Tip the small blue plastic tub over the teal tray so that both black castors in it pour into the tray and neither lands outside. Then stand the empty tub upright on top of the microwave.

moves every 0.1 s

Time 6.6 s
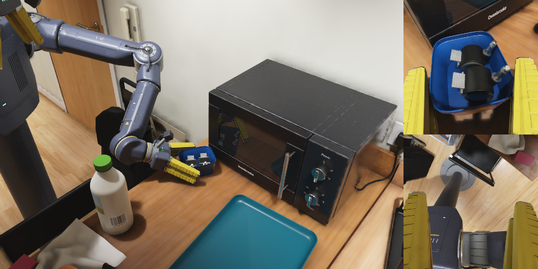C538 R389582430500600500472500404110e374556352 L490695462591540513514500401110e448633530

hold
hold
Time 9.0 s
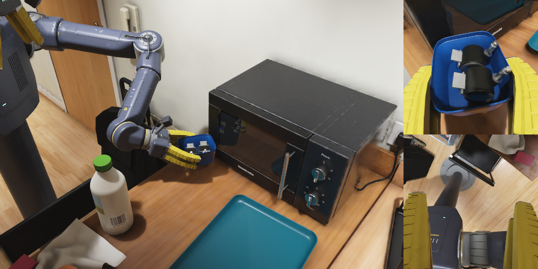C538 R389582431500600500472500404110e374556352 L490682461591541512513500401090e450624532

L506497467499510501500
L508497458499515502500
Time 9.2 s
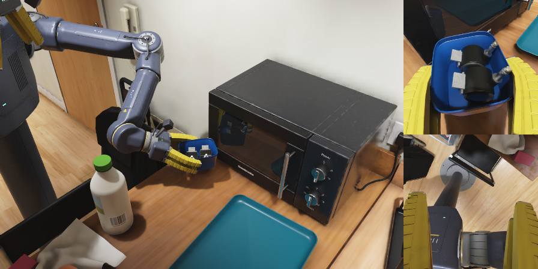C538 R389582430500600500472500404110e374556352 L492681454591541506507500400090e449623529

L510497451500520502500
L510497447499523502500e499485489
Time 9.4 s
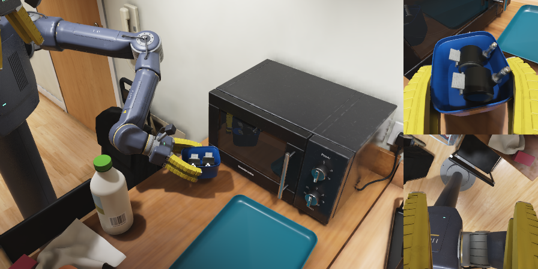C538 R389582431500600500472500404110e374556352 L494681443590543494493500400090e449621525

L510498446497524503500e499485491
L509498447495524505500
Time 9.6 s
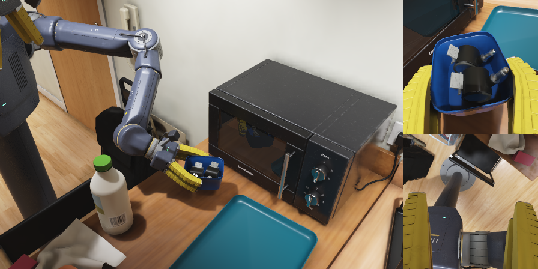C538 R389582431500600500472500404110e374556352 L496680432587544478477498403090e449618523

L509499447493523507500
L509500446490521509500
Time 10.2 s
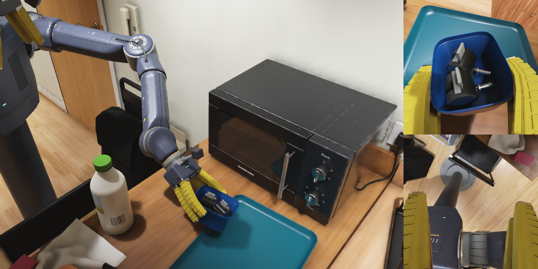C538 R389582430500600500472500404110e374556352 L503681399562550440448469420090e445620512

L506500473488498513500
L505498480487495513500
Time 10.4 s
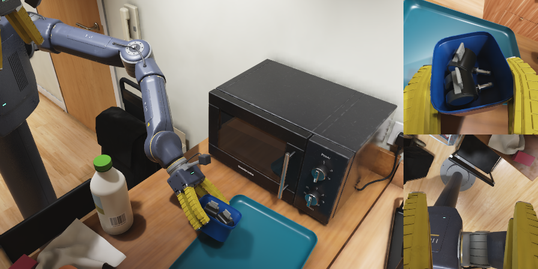C538 R389582430500600500472500404110e374556352 L504681392558550436453457423090e443622507

L504496488487491514500
L504496493487489515500
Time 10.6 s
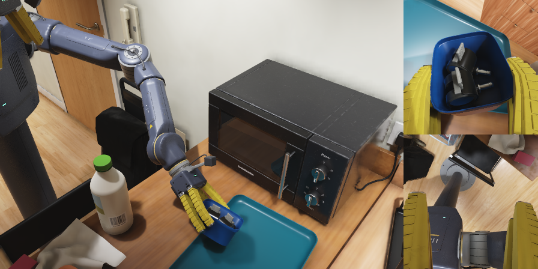C538 R389582431500600500472500404110e374556352 L505680390557550435463445425090e442625505

L505494495486488516500
L506495496486488516500
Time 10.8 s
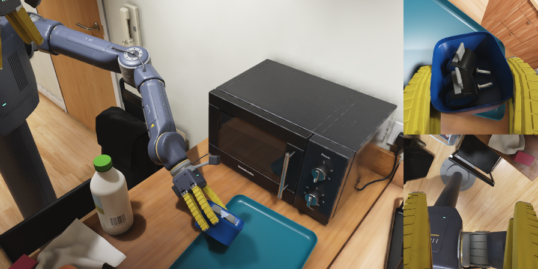C538 R389582430500600500472500404110e374556352 L506679388557550435477434429090e442627504

L507495497487488515500
L507496498487489514500
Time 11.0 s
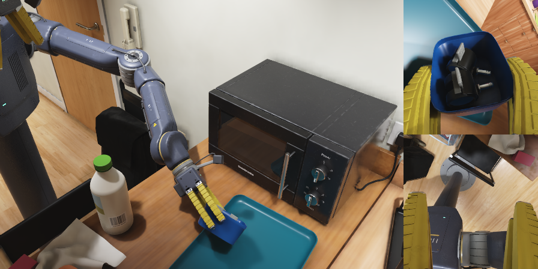C538 R389582430500600500472500404110e374556352 L507678388557550435491425434090e441628504

L507497499488490513500
L508498500489490512500
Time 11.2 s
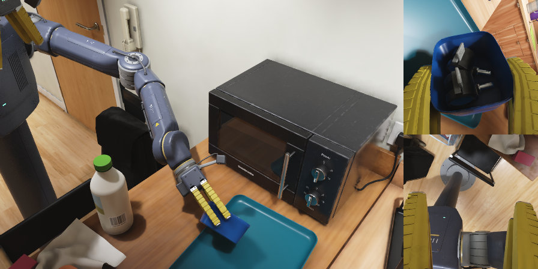C538 R389582431500600500472500404110e374556352 L509678387557550434504419442090e441630503

L507499500489490512500
L507500501489491512500
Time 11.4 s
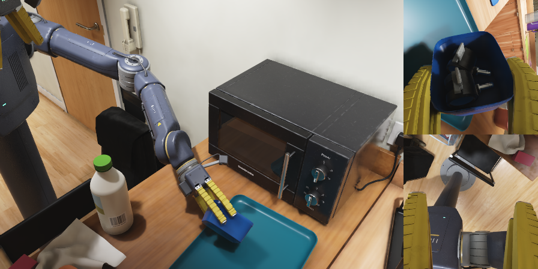C538 R389582430500600500472500404110e374556352 L511678387557550435516415449090e440632503

L508501501490491512500
L508502502490491511500e498503496
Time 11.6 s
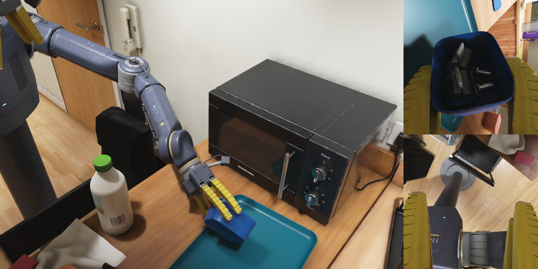C538 R389582431500600500472500404110e374556352 L512678388557550435527414458090e439634502

L507502502490491511500e498503497
L508501503490491511500
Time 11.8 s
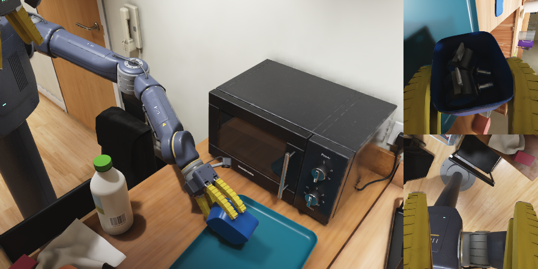C538 R389582430500600500472500404110e374556352 L514678388557550435537413466090e439634501

L508501503490492512500
L509499504490492512500
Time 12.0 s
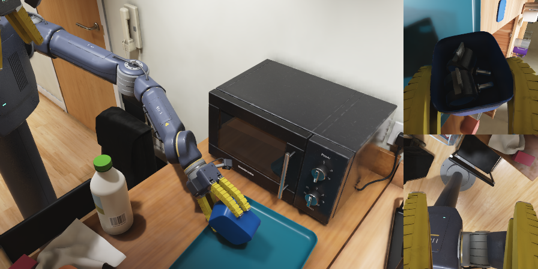C538 R389582430500600500472500404110e374556352 L516679389557550434547415476090e439636501

L509497505490491511500
L509495505490490511500
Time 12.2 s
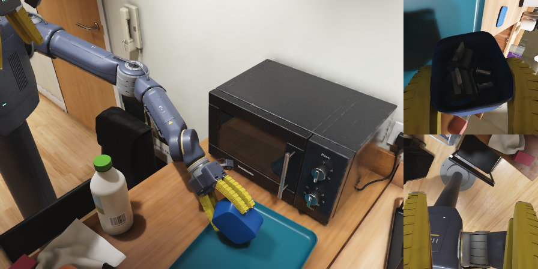C538 R389582431500600500472500404110e374556352 L518678390557550434556418486090e438636501

L509493505489490512500
L509491506489490513500
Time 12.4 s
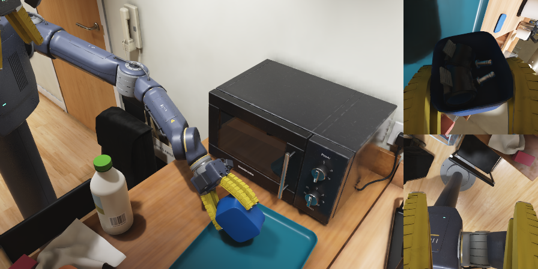C538 R389582430500600500472500404110e374556352 L520677391557550435564423497090e438637501

L510490508489490513500
L510490508488490514500
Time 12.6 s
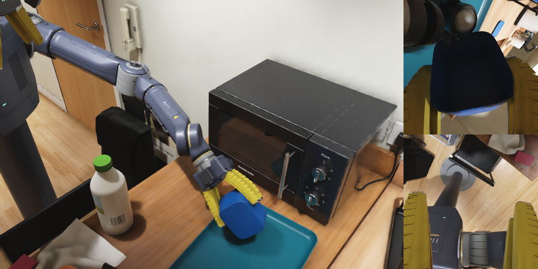C538 R389582431500600500472500404110e374556352 L522674393557550435571430508090e439636501

L509492507488490513500
L508495506490491511500
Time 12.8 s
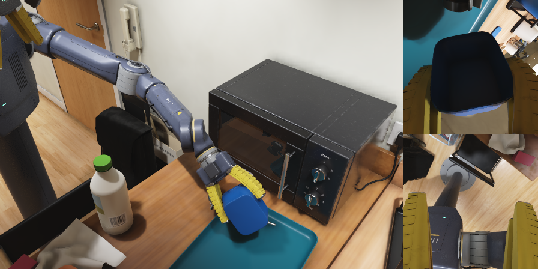C538 R389582431500600500472500404110e374556352 L524673394557550434577439520090e439636502

L506498505493493509500
L504499504495495506500
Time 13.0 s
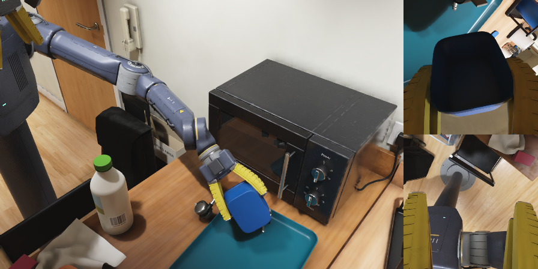C538 R389582430500600500472500404110e374556352 L525672396557550435580446528090e439637502

L501499502497498503500
hold
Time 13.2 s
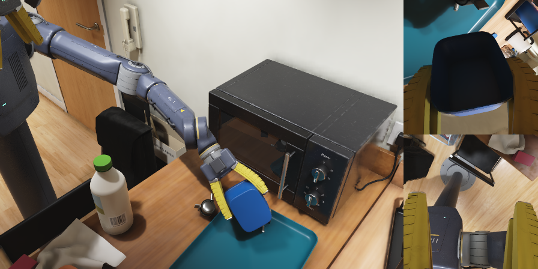C538 R389582431500600500472500404110e374556352 L526672396557550435580449531090e439637503

hold
hold
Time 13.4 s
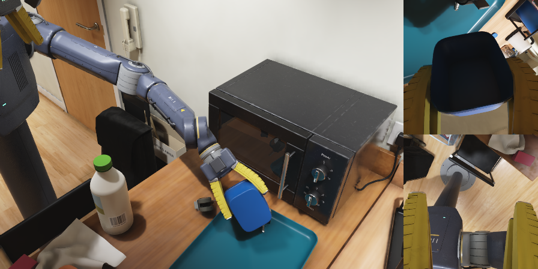C538 R389582430500600500472500404110e374556352 L526672396557550434580449531090e439637503

hold
hold
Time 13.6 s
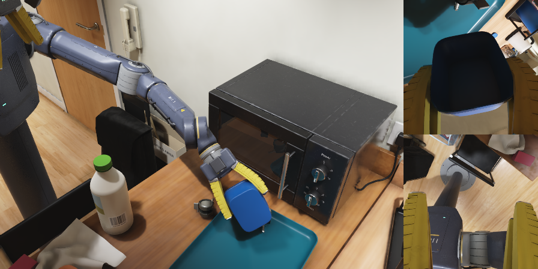C538 R389582431500600500472500404110e374556352 L526672396557550434580449531090e439637503

hold
hold
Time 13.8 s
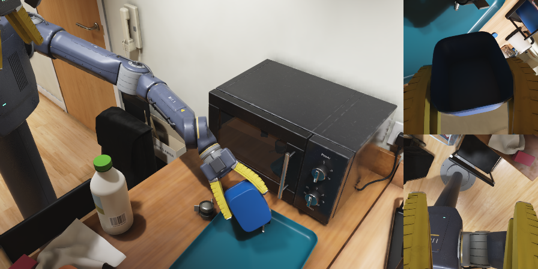C538 R389582430500600500472500404110e374556352 L526672396557550434580449531090e439637503

hold
hold
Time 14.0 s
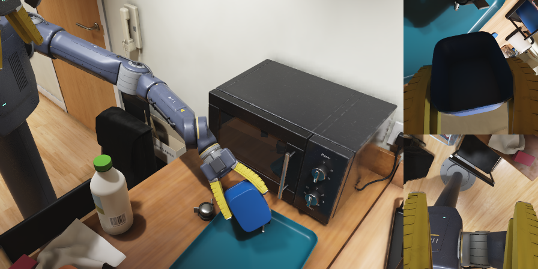C538 R389582430500600500472500404110e374556352 L526672396557550434580449531090e439637503

R502502500501502503460 L498496504501500499500
R505505499503506507460 L494491508503502497500
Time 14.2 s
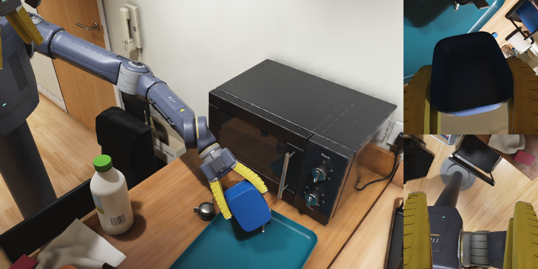C538 R389582430498600501471500404110e375557352 L525671396557550435580448530090e440637504

R511510499505510513460 L490487516507505492500
R515514499507514518500 L486486521511509486500
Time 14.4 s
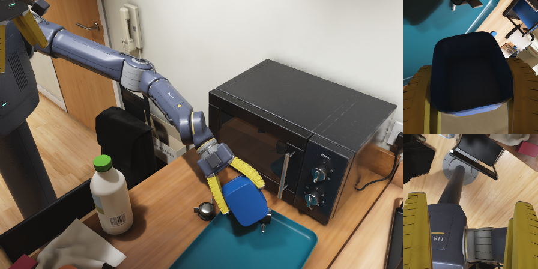C538 R391584430490599505464501407110e377561351 L523668400558550435578443525090e443636511

R520518500508518522500 L483487526514511482500e515492544
R522520499507521524462 L482489527517512480500
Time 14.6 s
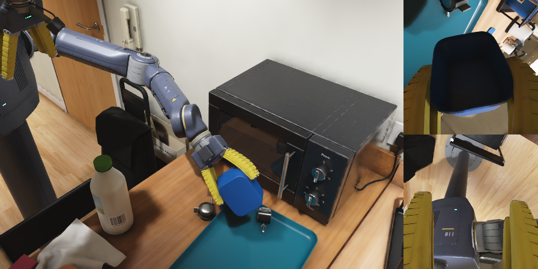C538 R396588430475596513452499412095e382568350 L519665405560549436571430513090e446635520

R525522499507522523500 L481493527518513479500
R527523499506522522500 L481495528519513479500
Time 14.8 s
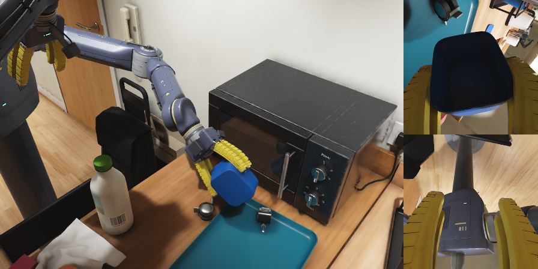C538 R401593430461589524438494422071e385577348 L515663411561548437559419496090e448633529

R530524499505523521500 L482498527519512480500
R533525500504525520500 L483500526519512480500
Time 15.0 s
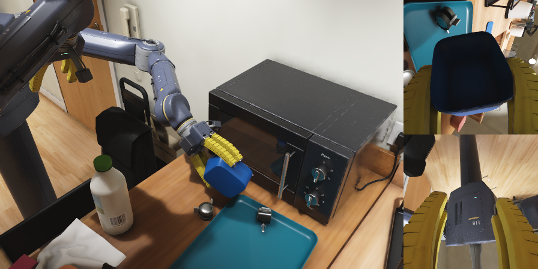C538 R408598430452580534427485433069e388585347 L511663417563547438545413480090e450631536

R537527499502527518500 L483501525520512480500
R540529499501528517500 L483502525520512480500
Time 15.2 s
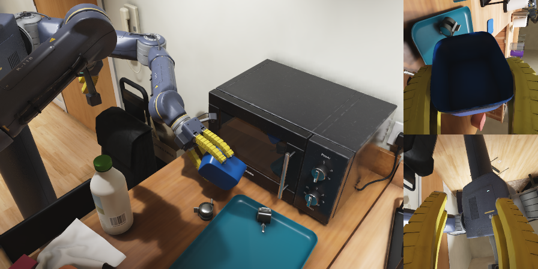C538 R416604430449572546418475448069e389593346 L507663423565546439529411464090e450628542

R543532499499528515500 L483502525520512480500
R547534498496529513500 L484505525521512480500
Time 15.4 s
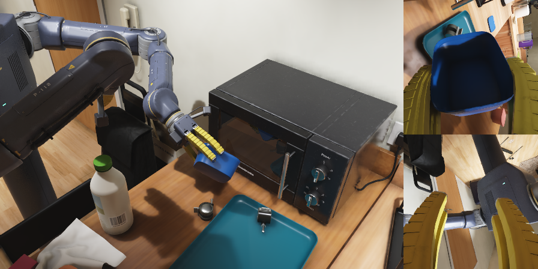C538 R425611429451566556413464467069e390600346 L503663428566545440511415449090e451625548

R550537497493529511500e504516501 L484506525521511480500e501480518
R551539495491529510500 L484507525521511481500
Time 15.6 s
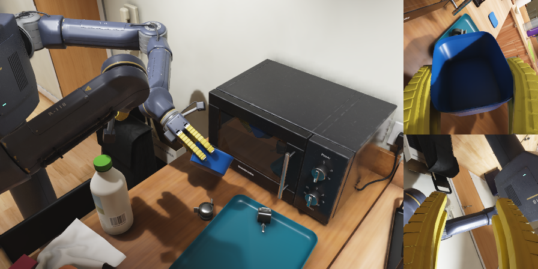C538 R436619429458565563412454488069e392603346 L500665433568544441494423436090e451621552

R552540493488528508500 L484508525522511481500
R553541491485527506500 L484511525522510481500
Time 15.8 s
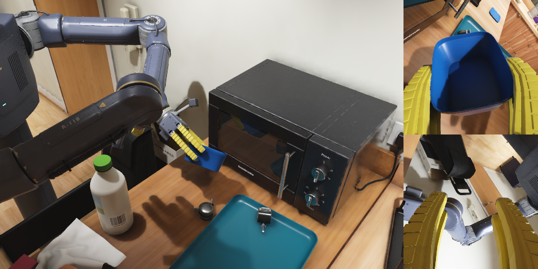C538 R447628427466567566416447510069e394606348 L496666439570543443478437426090e451617556

R552541490482525503500 L484513524521510481500
R551542489479524502500 L484515524522510482500
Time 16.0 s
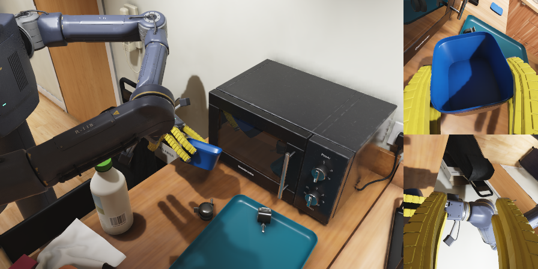C538 R459637425475574562422447533069e397607350 L492669444572542444464454419090e451615558

R551542488477523501500 L483518525522510482500
R549543486476522500500 L483519525521509483500
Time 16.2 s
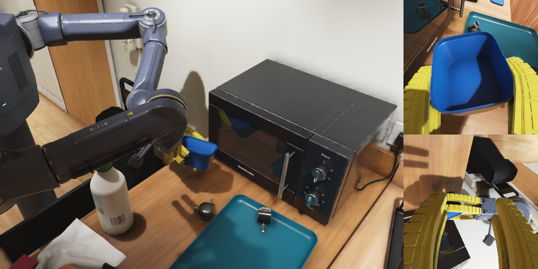C538 R470646423484583553431452554069e402606355 L489673450573541446452474416090e451613560

R546544485476521499500 L484521524518507486500e499496505
R542544486476519499500 L486521522513505490500
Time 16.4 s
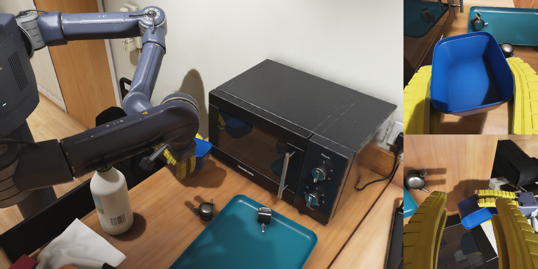C538 R480656419490591540441463572069e406606361 L485677455575540447446492417090e451612562

R537542487477517498500 L489517516507503495500
R532539489479514498500 L493512511503501498500
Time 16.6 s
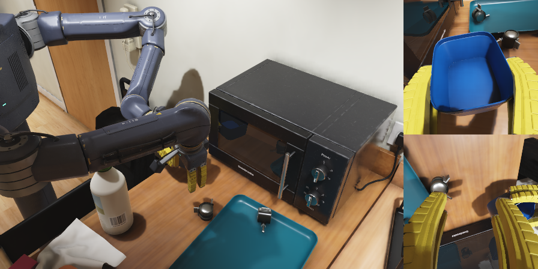C538 R488666417495597525451475584069e412607368 L483681459575540448443499418090e450614563

R526534490481511498500 L496506505
R521528492483509497500
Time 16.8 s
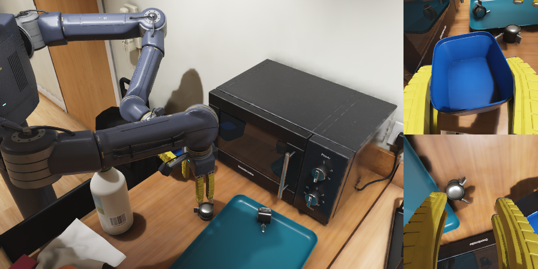C538 R493674414497599512459487590069e416608374 L482683460575540448443500418090e450615564

R515518495488506497500 L500500500
R509509497493504498500
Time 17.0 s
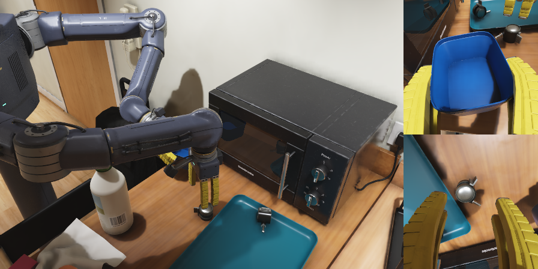C538 R497679413499600503464496593069e418609378 L482683460575540448443500418090e450615564

R504504498
R501501500498500499500
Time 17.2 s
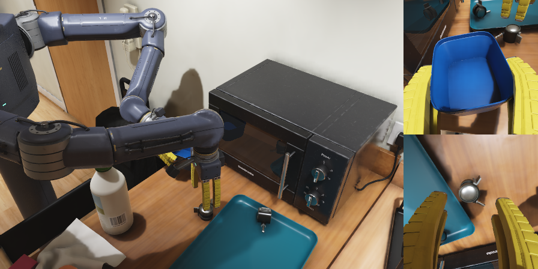C538 R498680412499600501466499594069e419610380 L482683460575540448443500418090e450615564

hold
hold
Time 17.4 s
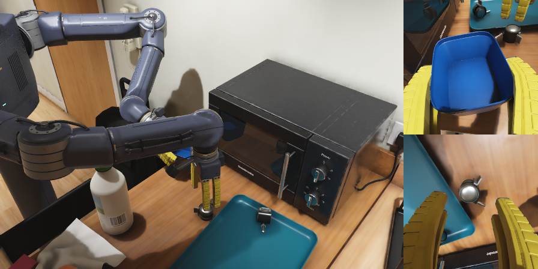C538 R498680412500600500466500594069e419610380 L482683460575540448443500418090e450615564

R501505500
R502512499
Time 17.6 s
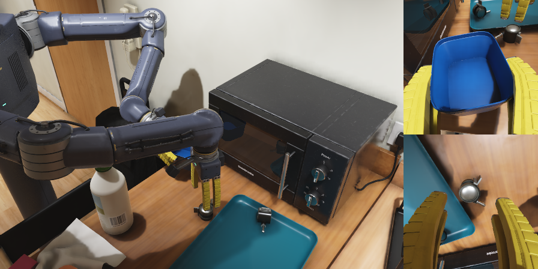C538 R498681412500600500466500594069e419610380 L482683460575540448443500418090e450615564

R502520499
R502523499
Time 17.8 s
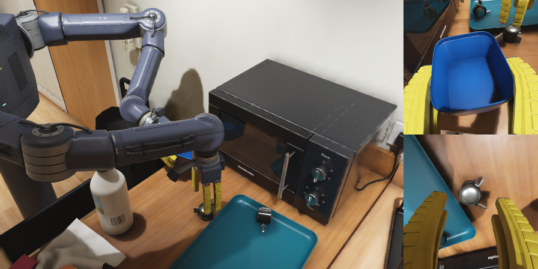C538 R498685412500600500466500594069e419613380 L482683460575540448443500418090e450615564

R501522499
R501517499
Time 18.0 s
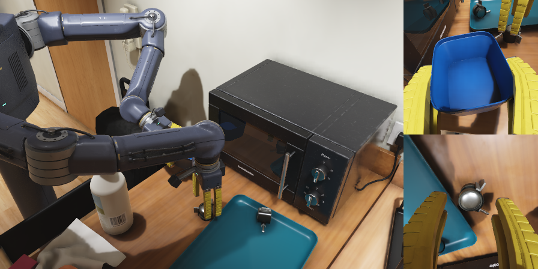C538 R499690412500600500466500594069e420616381 L482683460575540448443500418090e450615564

R500514500
R500511500
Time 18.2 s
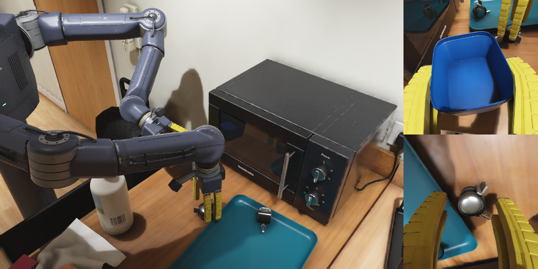C538 R499693412500600500466500594069e420618382 L482683460575540448443500418090e450615564

R500509500
R500506500
